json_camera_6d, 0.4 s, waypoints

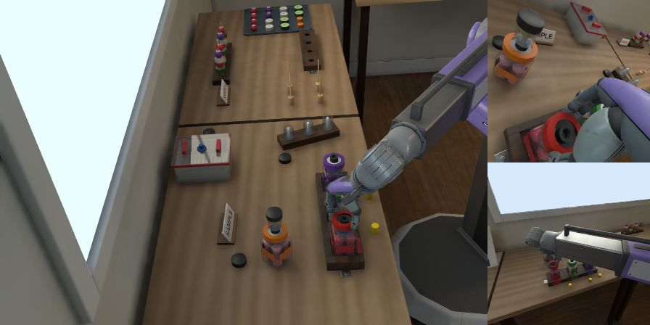R 233 129 1290, 15 82 55, -57 -39 73, 50, tips 15 14 122, 24 78 123, 6 79 123, -7 29 64, -17 31 56. Base. Camera 1071, -9 -77 -64
{"arm": {"position": [0.233, 0.129, 1.290], "rotation": [-0.812, 0.419, -0.407, -0.565, -0.389, 0.727], "gripper": 0.050, "thumb": [0.015, 0.014, 0.122], "index": [0.024, 0.078, 0.123], "middle": [0.006, 0.079, 0.123], "ring": [-0.007, 0.029, 0.064], "little": [-0.017, 0.031, 0.056]}, "base": [0.000, 0.000, 0.000]}

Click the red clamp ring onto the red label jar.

{"arm": {"position": [0.235, 0.136, 1.295], "rotation": [-0.811, 0.420, -0.406, -0.577, -0.463, 0.673], "gripper": 0.035, "thumb": [0.016, 0.043, 0.113], "index": [0.022, 0.059, 0.120], "middle": [0.006, 0.063, 0.119], "ring": [-0.008, 0.029, 0.063], "little": [-0.016, 0.031, 0.057]}, "base": [0.000, 0.000, 0.000]}
